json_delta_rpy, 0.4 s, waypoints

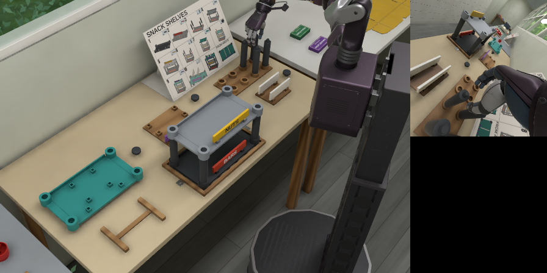R 423 -427 184, 0 0 -100, 31 95 0, 41, tips 13 13 104, 20 66 106, 5 66 106, -8 34 55, -18 33 50. Base. Camera 29 1295 1405, 23 -66 -71, -94 -34 1

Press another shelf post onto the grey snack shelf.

{"arm": {"position": {"x": -8.0, "y": 3.1, "z": -5.8}, "rotation": {"roll": -0.5, "pitch": -0.1, "yaw": 0.1}, "thumb": {"thumb_x": 0.2, "thumb_y": 0.0, "thumb_z": 0.5}, "index": {"index_x": 0.0, "index_y": 0.3, "index_z": 0.0}, "middle": {"middle_x": 0.0, "middle_y": -0.6, "middle_z": -0.5}, "ring": {"ring_x": -0.1, "ring_y": -0.7, "ring_z": 0.0}, "little": {"little_x": 0.1, "little_y": 0.0, "little_z": 0.1}}}
